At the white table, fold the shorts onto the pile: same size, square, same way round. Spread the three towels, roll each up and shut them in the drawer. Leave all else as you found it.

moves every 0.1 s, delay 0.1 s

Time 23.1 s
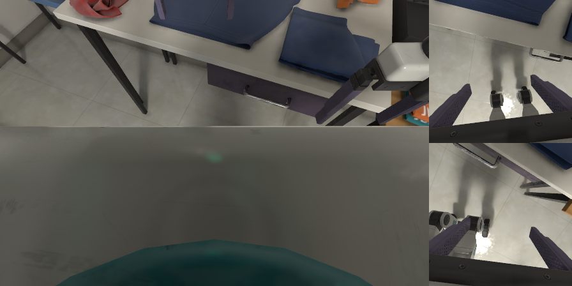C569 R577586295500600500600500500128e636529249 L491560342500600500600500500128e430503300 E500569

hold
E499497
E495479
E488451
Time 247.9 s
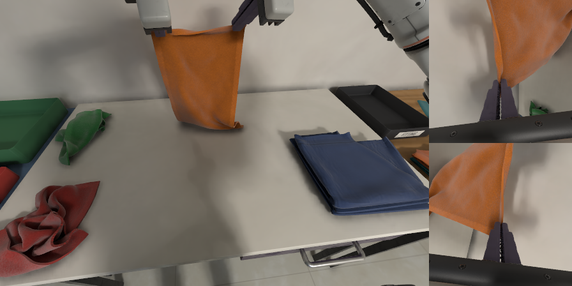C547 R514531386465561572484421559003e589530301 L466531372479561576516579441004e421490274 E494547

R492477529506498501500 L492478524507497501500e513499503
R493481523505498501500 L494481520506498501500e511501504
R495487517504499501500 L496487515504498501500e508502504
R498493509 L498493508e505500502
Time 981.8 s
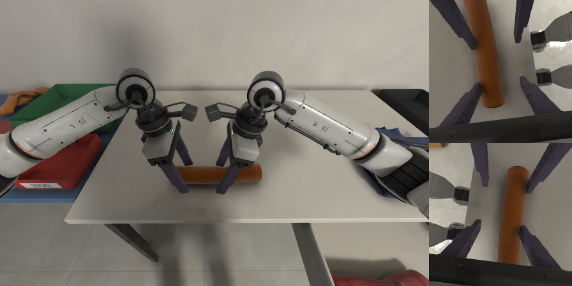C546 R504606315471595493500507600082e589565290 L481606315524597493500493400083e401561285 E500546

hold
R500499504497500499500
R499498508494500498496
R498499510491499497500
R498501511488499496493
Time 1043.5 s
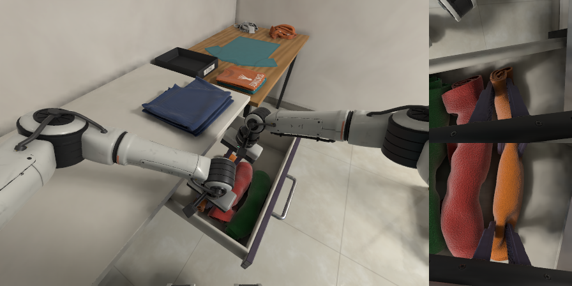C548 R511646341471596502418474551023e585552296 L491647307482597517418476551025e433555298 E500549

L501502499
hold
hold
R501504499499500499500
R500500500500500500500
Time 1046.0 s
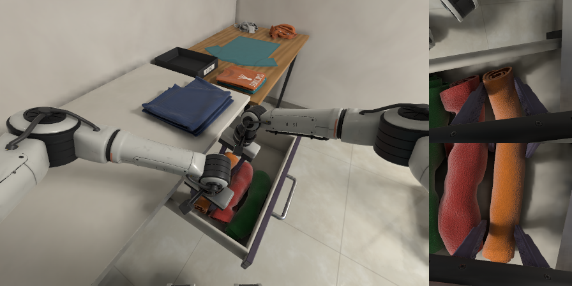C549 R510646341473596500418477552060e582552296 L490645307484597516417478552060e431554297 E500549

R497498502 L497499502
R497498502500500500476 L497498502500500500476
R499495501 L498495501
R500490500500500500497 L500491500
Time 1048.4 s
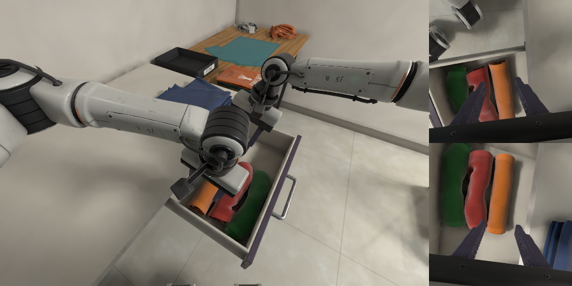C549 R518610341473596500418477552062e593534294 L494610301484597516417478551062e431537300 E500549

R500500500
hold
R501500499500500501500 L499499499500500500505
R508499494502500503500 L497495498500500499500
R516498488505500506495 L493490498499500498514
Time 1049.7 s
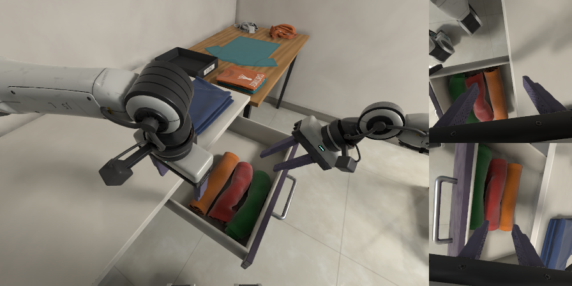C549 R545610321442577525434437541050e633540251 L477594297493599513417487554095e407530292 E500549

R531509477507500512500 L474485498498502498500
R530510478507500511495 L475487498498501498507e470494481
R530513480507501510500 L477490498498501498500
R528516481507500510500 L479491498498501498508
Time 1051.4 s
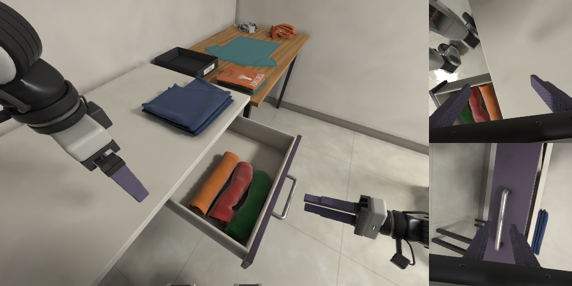C549 R572635303418537543468407520041e637546234 L451583294504600506420500560128e378530268 E500549

R490504504
R485506507
R484507508e496506515
R482508509
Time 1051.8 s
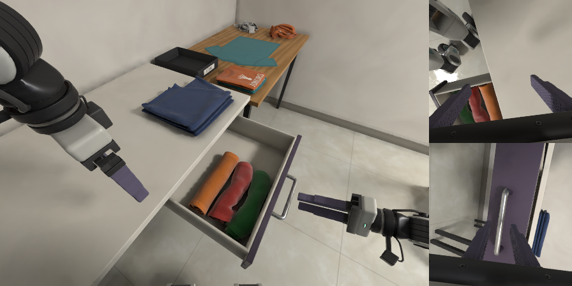C549 R567637305418537543468407520041e637548237 L451583294504600506420500560128e378530269 E500549

R483508509
R486507507
R491504505
R495502503
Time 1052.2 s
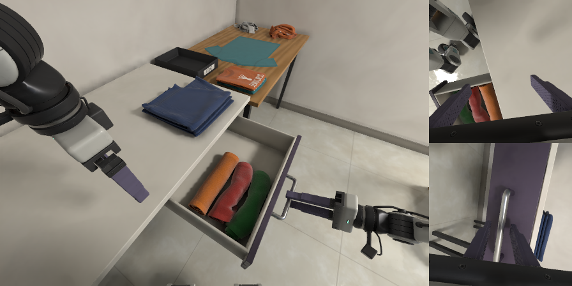C549 R560641308418537543468407520041e634552243 L451583294504600506420500560128e378530268 E500549

hold
R500500500
hold
R500500500500499500460
hold
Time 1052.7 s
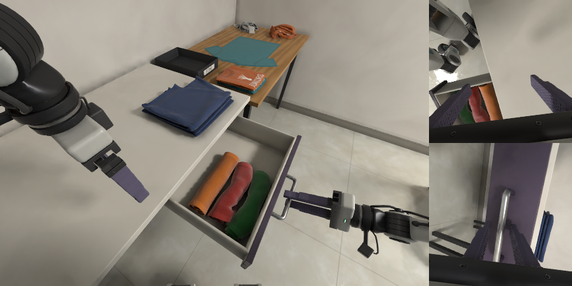C549 R560641309418537543468407520041e634553243 L451583294504600506420500560128e378530268 E500549

hold
hold
hold
hold
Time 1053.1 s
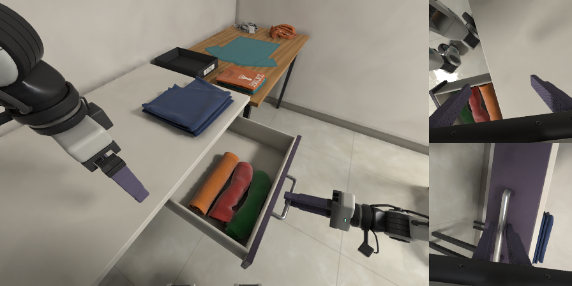C549 R560641309418537543468407519014e634553244 L451583294504600506420500560128e378530268 E500549

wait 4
R500501500
R499502501499501500500
R496502503
R493502505
R489502507
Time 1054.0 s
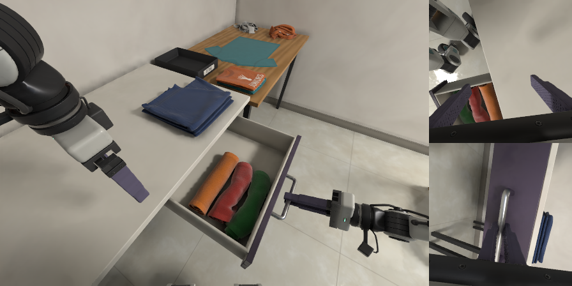C548 R560641309418537543468407519014e634553244 L451583294504600506420500560128e378530269 E500549

R485502510
R480502513
R478502514
R478502515
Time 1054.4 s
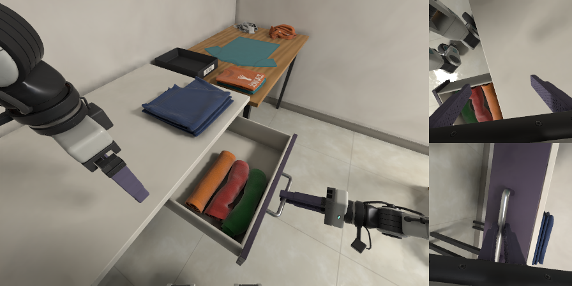C548 R556641312418537543468407520014e633554246 L451583294504600506420500560128e378530269 E500549

R477502515
R476501516500501501500
R476501516
R475501517
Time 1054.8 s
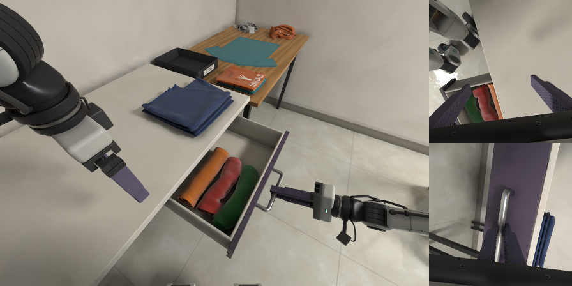C548 R549641316418537543468407519014e632556249 L451583294504600506420500560128e378530269 E500549

R475501517
R475501517
R475501517
R474500518500500501500
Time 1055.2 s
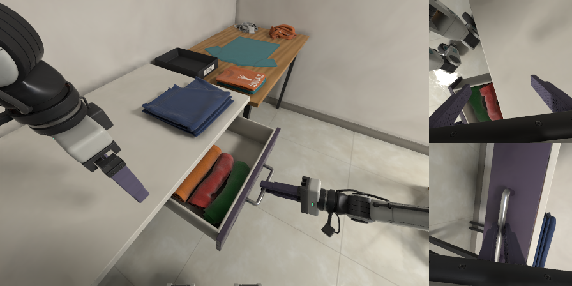C548 R541641321418537543468407519014e629559254 L451583294504600506420500560128e378530269 E500549

R474500518
R475500518
R475500517
R475500517
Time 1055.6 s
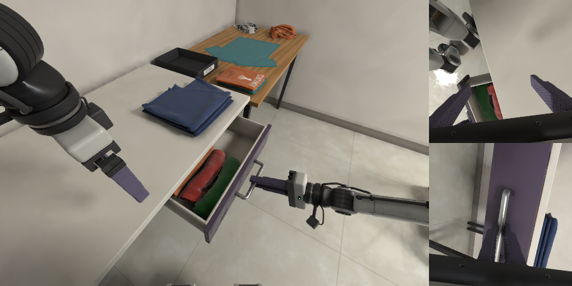C548 R533641326418537543468407519014e626562258 L451583294504600506420500560128e378530269 E500549

R475500518
R475500518
R475500518
R475500518
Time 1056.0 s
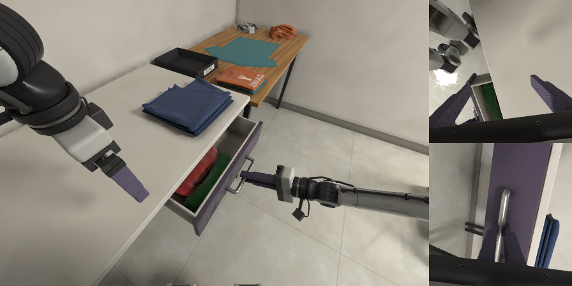C548 R524641331418537543469407519014e620566264 L451583294504600506420500560128e378530269 E500549

R476500518
R477500517
R477500517
R477500517
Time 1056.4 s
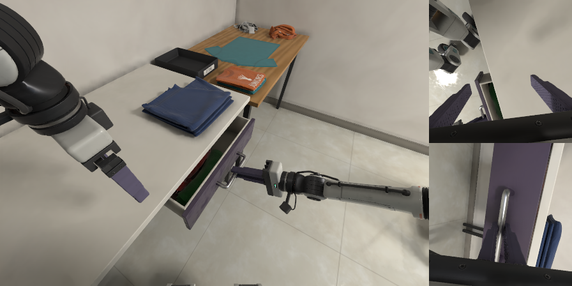C548 R517641336418537543469407519014e617568268 L451583294504600506420500560128e378530269 E500549

R479499516
R480499515
R481499515
R483499514
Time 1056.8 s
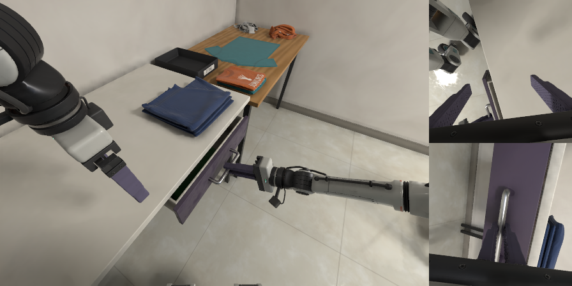C548 R510641340418537543469407519014e611571272 L451583294504600506420500560128e378530269 E500549

R485499512
R487499511
R489499510
R491499509
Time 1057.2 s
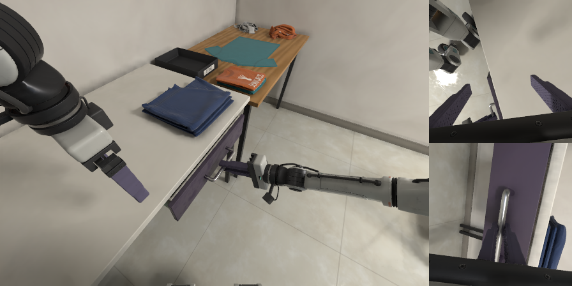C548 R506641342418537543469407519014e609571274 L451583294504600506420500560128e378530269 E500549

R492499508
hold
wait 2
R494499507
R492499508
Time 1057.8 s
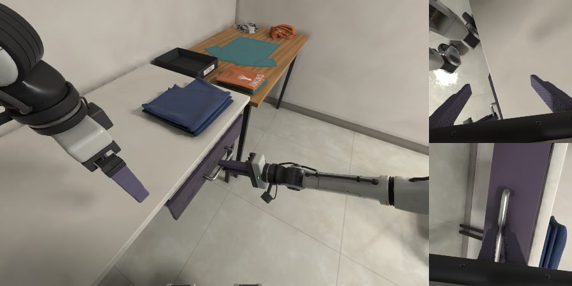C548 R506641342417537543469407519014e608572275 L451583294504600506420500560128e378530269 E500549

R491499509
R491499509
R491499509
R490499509
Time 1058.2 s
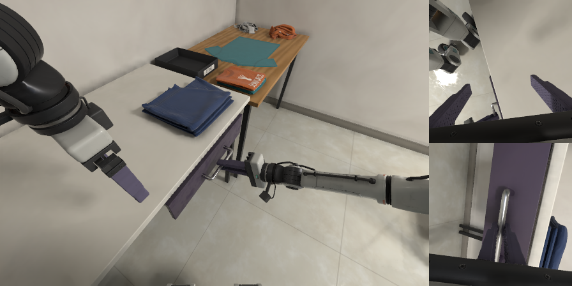C548 R504641343417537543469407519014e607572275 L451583294504600506420500560128e378530269 E500549

R490499510
R490499510
R491499509
R491499509
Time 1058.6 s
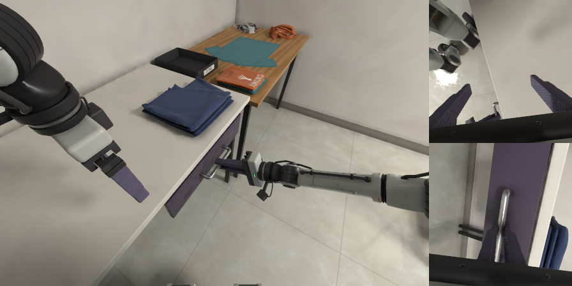C548 R503641344417537543469407519014e605572277 L451583294504600506420500560128e378530269 E500549

R491499509
R491499509
R492499509
R492499509
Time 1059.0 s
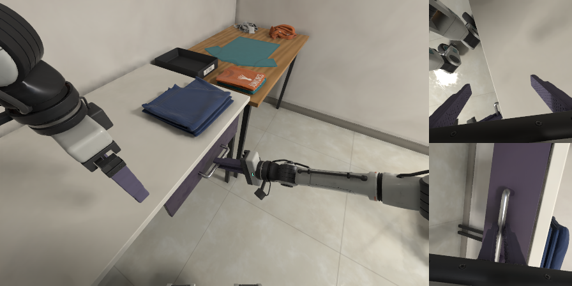C548 R501641345417537543469407519014e604572277 L451583294504600506420500560128e378530269 E500549

R492499509
R492499509
R492499509
R492499509
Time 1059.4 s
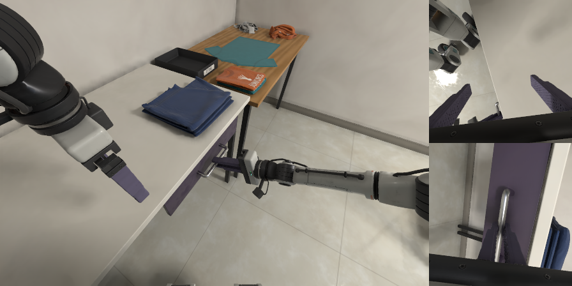C548 R500641346417537543469407519014e603573278 L451583294504600506420500560128e378530269 E500549

R491499509
R490499510
R489499511
R499501501500500500500
hold
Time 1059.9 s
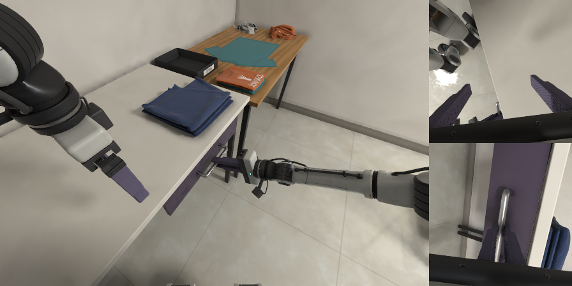C548 R499641346418537543468407519014e602573279 L451583294504600506420500560128e378530269 E500549

R499501501
hold
R499501501 L500500501
hold
R500500500
hold
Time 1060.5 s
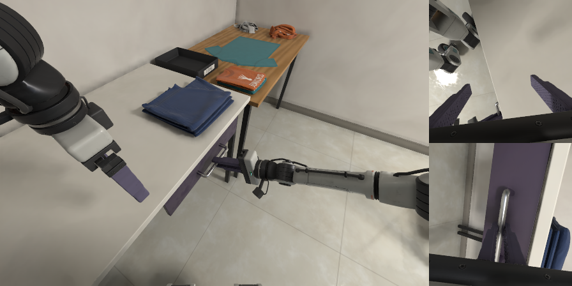C548 R500641346417537543468407519014e603573278 L451583294504600506420500560128e378530269 E500549

hold
hold
R500500500500500500524
hold
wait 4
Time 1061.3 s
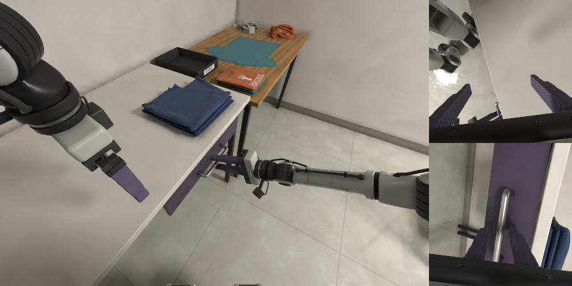C549 R500641346417537543468407519038e603573278 L452583294504600506420500560128e378530269 E500549

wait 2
R507498497
R514495494
R520491490499501500500
R523489487499501500520
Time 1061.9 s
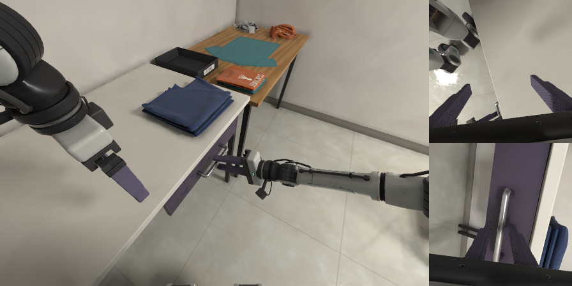C549 R504639344418537543468407519038e608570275 L452583294504600506420500560128e378530269 E500549

R524488487
R524487487500499500540
R525487487
R525487486500500500530
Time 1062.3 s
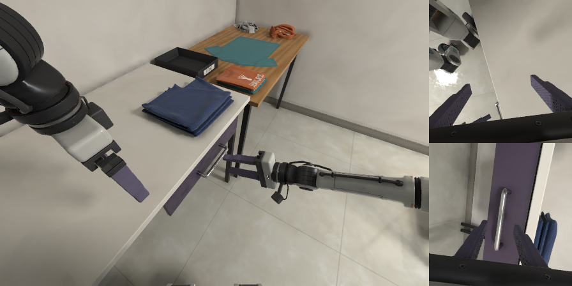C549 R513634339418538543468407520067e615566270 L452583294504600506420500560128e378530269 E500549

R524487486
R524487487500500500520
R524486487
R523486487500499500510
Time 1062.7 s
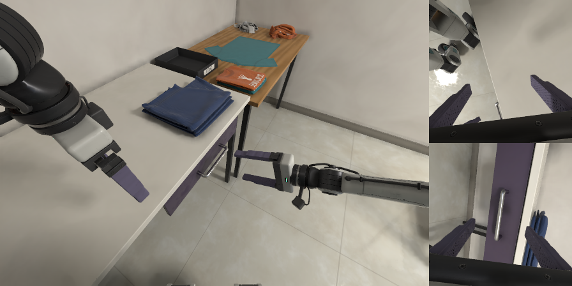C549 R524629333418538544468407520117e624559263 L452583294504600506420500560128e378530269 E500549

R518488490
R513492493
R507496496500500501500
hold
